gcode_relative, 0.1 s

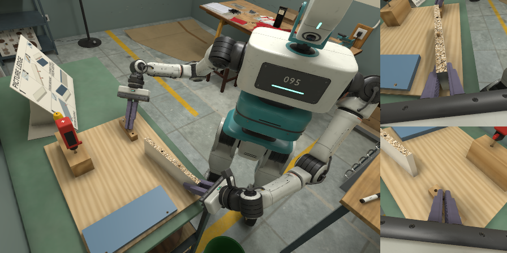R 251 -542 62, 69 16 -71, 23 -97 0, 6. L 397 -208 45, -31 -76 -58, -93 37 0, 18. Base. Camera 814 -132 757, -69 -17 -70, -34 93 10

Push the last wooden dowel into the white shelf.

T1 G91 G1 X0.2 Y1.3 Z8.3 A0.0 B0.0 C0.5 S0.2
T2 G91 G1 X0.0 Y0.0 Z0.0 A0.0 B0.0 C0.0 S0.1
